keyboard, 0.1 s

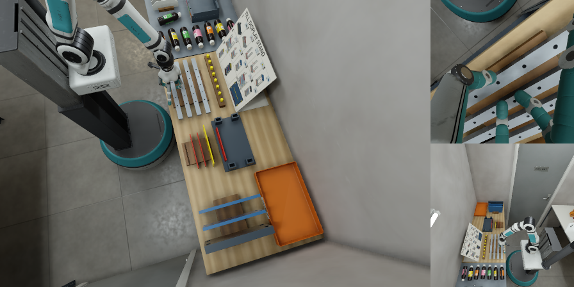R -198 970 641, 1 100 0, 97 -1 26, 37, tips 0 -26 147, 112 -36 130, 16 21 146, -16 21 146, -113 -37 129. Base. Camera 1026, 3 95 31, 100 -3 0

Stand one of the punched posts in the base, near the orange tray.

> d1 f1
